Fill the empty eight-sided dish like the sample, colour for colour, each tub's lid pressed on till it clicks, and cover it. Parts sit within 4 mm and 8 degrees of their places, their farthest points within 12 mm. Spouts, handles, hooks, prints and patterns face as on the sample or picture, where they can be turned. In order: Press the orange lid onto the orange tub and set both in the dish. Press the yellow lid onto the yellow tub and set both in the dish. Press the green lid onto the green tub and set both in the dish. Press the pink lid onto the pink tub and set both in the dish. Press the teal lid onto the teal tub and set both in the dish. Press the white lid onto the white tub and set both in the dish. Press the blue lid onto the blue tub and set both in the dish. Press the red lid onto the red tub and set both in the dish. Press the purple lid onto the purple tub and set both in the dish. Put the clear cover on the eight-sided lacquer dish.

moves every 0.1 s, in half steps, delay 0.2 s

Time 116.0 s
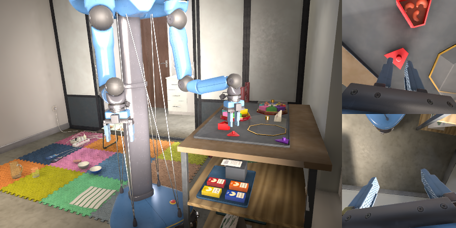C513 R440584502500600500599500489094e410541584 L576593561499600500595500532028e515540624

L500524503
L499510504
L500502503
hold
hold
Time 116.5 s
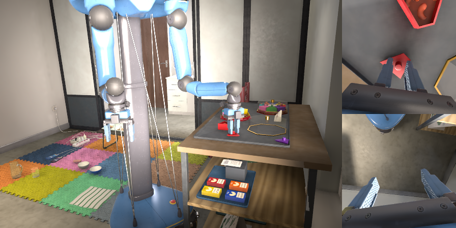C513 R440584502500600500599500489094e410541584 L576602561500600500595500532024e514540625

hold
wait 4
L501496498
hold
L500498500
hold
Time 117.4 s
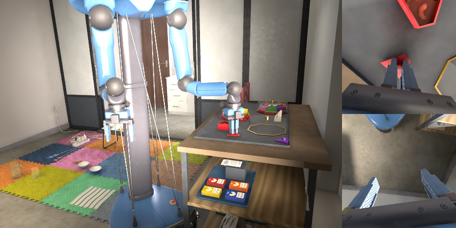C513 R440584502500600500599500489094e410541584 L576601561500600500595500532013e514540624

hold
L500482503
L500462503
L499440504500502500500
L500428507500508500500
L499438514498524499500
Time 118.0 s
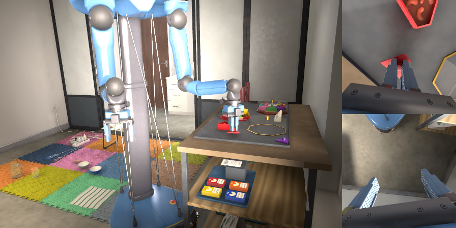C513 R440584502500600500599500489094e410541584 L576596561500600500595500532013e514540625

L497458520498546499500
L495482531500568500500
L494498538500584500500
L492504548500592500500
L490504555500594500500
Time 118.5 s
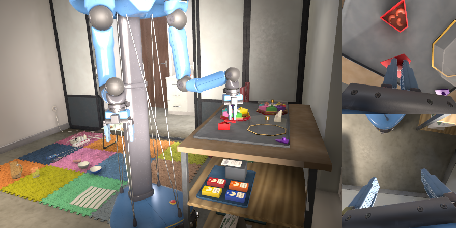C513 R440584502500600500599500489094e410541584 L575584565500600500600500499013e513541626

L489504556500596500500
L490504555500596500500
L492504548500594500500
L494504542500594500500
L494504535498592499500
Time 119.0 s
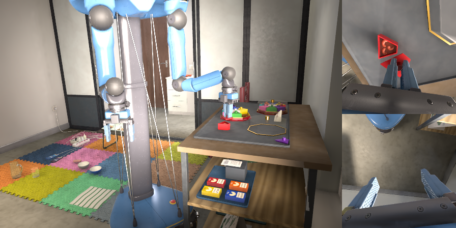C513 R440584502500600500599500489094e410541584 L572584578499600500562500422013e506541633

L493504530498584499500
L496504522501562498500
L499504514501538498500
L499504509500518500500
hold
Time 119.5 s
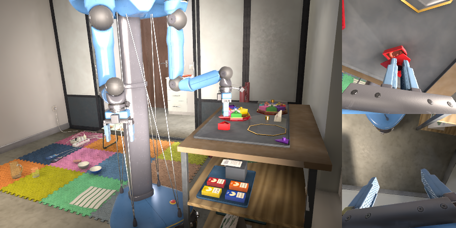C513 R440584502500600500599500489094e410541584 L571584586500600500490500401013e501541637

hold
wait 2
L500504507
L501506508
L500506507500502500500
hold
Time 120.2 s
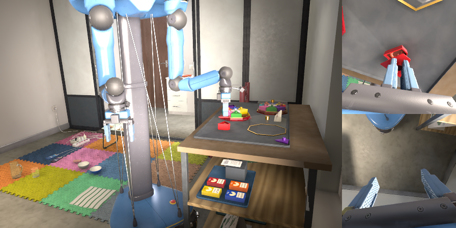C513 R440584502500600500599500489094e410541584 L571584587500600500482500402013e501541637

hold
L500522507
L500538507
L500540507
L499534504
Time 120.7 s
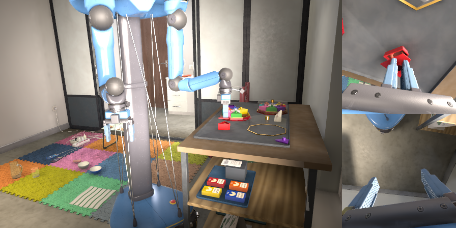C513 R440584502500600500599500489094e410541584 L571587587500600500481500402013e500541637

L499526504
L498520506
L498514506
hold
hold
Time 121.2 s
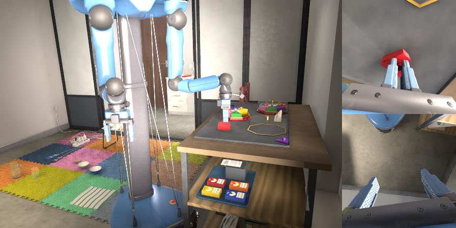C513 R440584502500600500599500489094e410541584 L571593587500600500481500402013e499541638

hold
L500502507500500500500
L500494507500502500500
L499494504500512500500
L499502504500520500500
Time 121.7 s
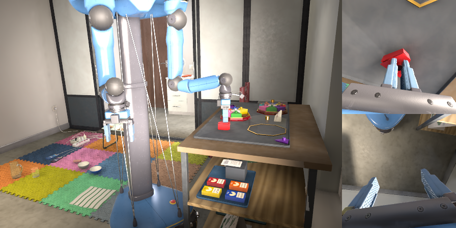C513 R440584502500600500599500489094e410541584 L571593587500600500481500402013e499541638

L498512506500514500500
L498518506
L499514504
hold
L501506506
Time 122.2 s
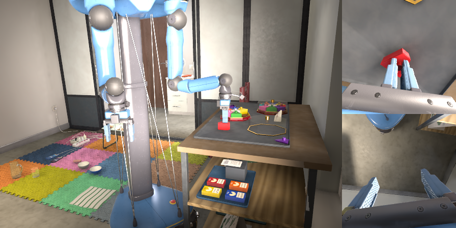C513 R440584502500600500599500489094e410541584 L571594587500600500471500404013e499541638

hold
hold
L499516504
L499526504
L501528506
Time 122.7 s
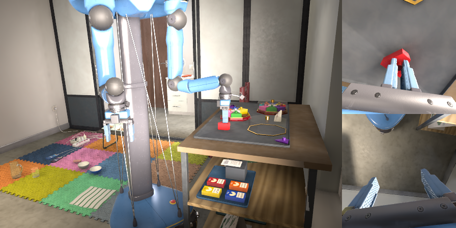C513 R440584502500600500599500489094e410541584 L571594587500600500471500404013e499541638

hold
L501518506
L501512506
L501510506
hold
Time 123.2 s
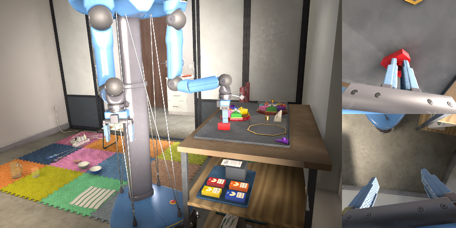C513 R440584502500600500599500489094e410541584 L571594587501600500471500404013e499541638

hold
L499490504
L501466506
L504442508499498502500
L505432514499492502500
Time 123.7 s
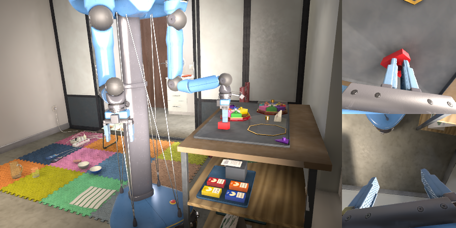C513 R440584502500600500599500489094e410541584 L571592587500600500471500404013e499541638

L509446521500472500500
L518468530500448500500
L528488540500424500500
L535500550500408500500
L539504558502402501500
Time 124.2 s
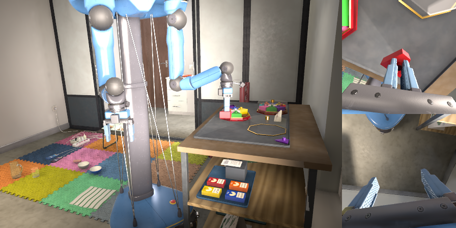C513 R440584502500600500599500489094e410541584 L573578590500600500492500400013e502541636

L542504561500402500500
L544504565500400500500
L543504566500400500500
L543502564500400500500
L543504564502398501500
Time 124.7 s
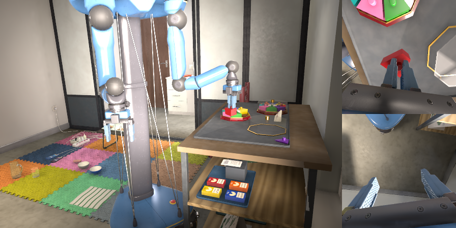C513 R440584502500600500599500489094e410541584 L584578604500600499574500433013e506541634

L544504565502398501500
L546502563500400500500
L544502562500400500500
L541502562500402500500
L541502562500402500500
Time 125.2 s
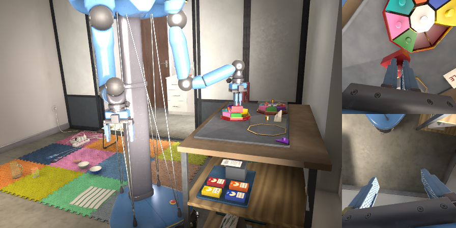C513 R440584502500600500599500489094e410541584 L596578620500600500597500523013e515541634

L543502564500400500500
L542502561500398500500
L539502556500398500500
L530502547500402500500
L523502537500412500500
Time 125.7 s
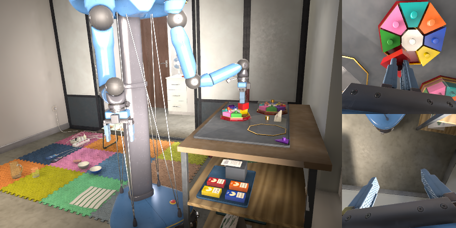C513 R440584502500600500599500489094e410541584 L609578638500600500529500596013e526539637

L516502526500434500500
L509500519500456500500
L502500511500478500500
hold
hold
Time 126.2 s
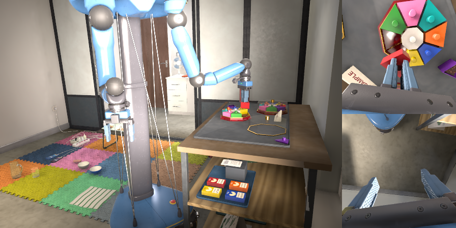C513 R440584502500600500599500489094e410541584 L614578644500600500468500595013e533537640

hold
L498520503
L498536503499500502500
L498546503
L499546504
L499540504
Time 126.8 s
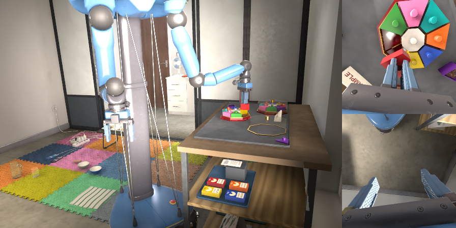C513 R440584502500600500599500489094e410541584 L614581645500600500466500594013e532537640

L499532504
L499524504
L499516504499500502515
L499510504
hold
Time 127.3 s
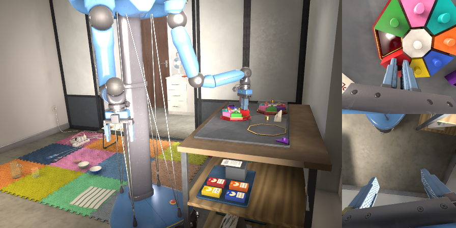C513 R440584502500600500599500489094e410541584 L614591645499600500466500594013e531537639

hold
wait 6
L498502503
hold
hold
hold
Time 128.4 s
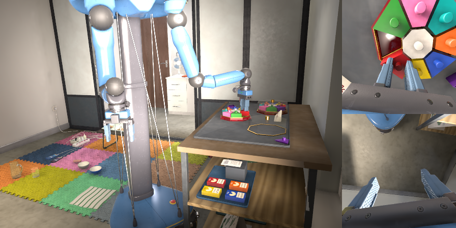C513 R440584502500600500599500489094e410541584 L614593644499600499466500594028e531537639

L499482502
L500462497
L504442481
L504428461
L507426440501500496500
L511432424499500492500
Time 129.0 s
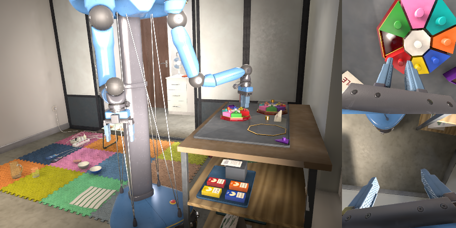C513 R440584502500600500599500489094e410541584 L614587643499600499466500594028e532537639

L514436416498500486500
L514436416497500478500
L514436416495500476500
L514436416493500480500
L517436416491500481500
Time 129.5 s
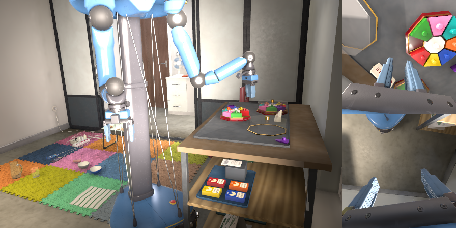C513 R441584502500600500599500489094e410541584 L618565620511599499466504594028e533537633

L517438416490500480500
L517436416489500482500
L514438413488500486500
L513452408489500492500
L513470401490500497500
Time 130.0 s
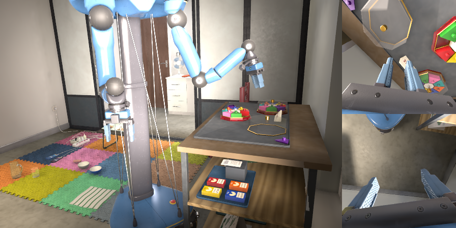C513 R440584502500600500599500489094e410541584 L622547596529595492468517593028e536535626

L513486398492502507500
L511490397495502511500
L511488397496500512500
L511486394499500512500
L512476392500500510500
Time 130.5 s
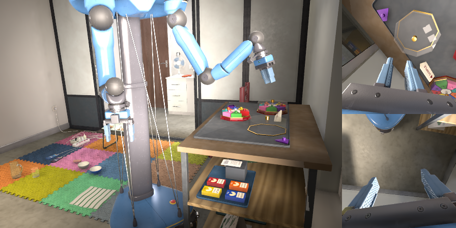C513 R440584502500600500599500489094e410541584 L625539567529595485469524592028e546528614

L514466393500500510500
L515456409501500508500
L516444427501502506500
L520432435497502500500
L523422445490500493500
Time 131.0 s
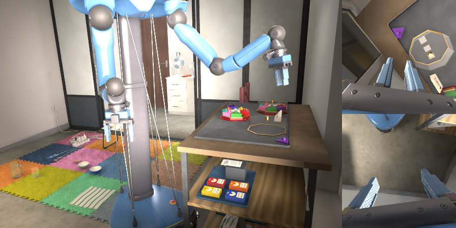C513 R440584502500600500599500489094e410541584 L628538541514599490465514593028e558512595

L526414454
L526410467
hold
hold
hold
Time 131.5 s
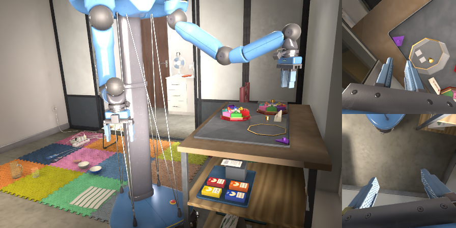C513 R440584502500600500599500489094e410541584 L628539529499600500465500594028e563500587

hold
hold
L528402478
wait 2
L525402479
R498508503 L527406480
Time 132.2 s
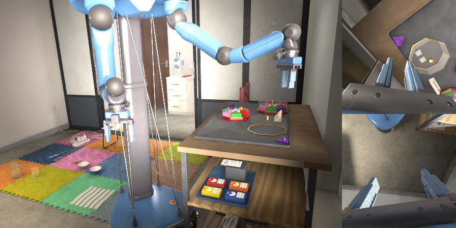C513 R440584502500600500599500489094e410541584 L628539529499600500465500594028e563500587

R498516503e523512438 L527416480e524436461
R496526505e523524438 L527428480e524448461
R498536503e523536438 L528438478e524458461
R496544502e522540439 L528448478479500475500e524464461
R496552502e522542439 L528458478e523470462
R498556503e521542441 L528460478e522472464
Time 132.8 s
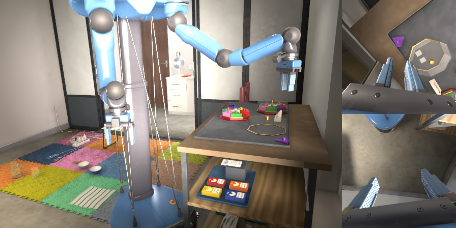C513 R440588502500600500599500489094e410546584 L628544529499600500465500594028e563504587

R498550503e521542441 L528454478e522470464
R498544503e521540441 L528448478e523468462
R496542502e521540441 L528448478e523466462
R496540502e521540441 L527448480481500476500e523466462
R498542503e521542441 L525452479e523468462
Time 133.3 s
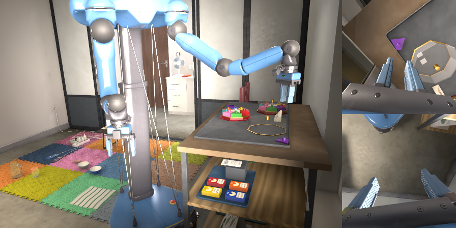C513 R441601502500600500599500489094e410557584 L628557529499600500465500594028e563516587

R498546503e521542444 L525454479e522470464
R498546503e521540444 L527456480e522470464
R498542503e521540444 L527454480e523468465
R498542503e521540444 L527454480e523468465
R496542502e521540444 L527454480e523468465
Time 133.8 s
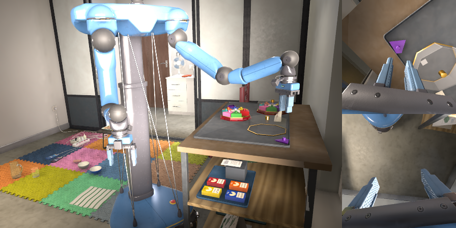C513 R440612502500600500599500489094e410568583 L627567529499600500465499594028e563527586

R496542502e520540445 L524456481482500477500e523468465
R498540503e520540445 L524456481e523468465
R498540503e520540445 L524456481481500479500e523470465
R499542502e520540445 L526458482e522472467
R499544502e519540447 L526462482e522472467
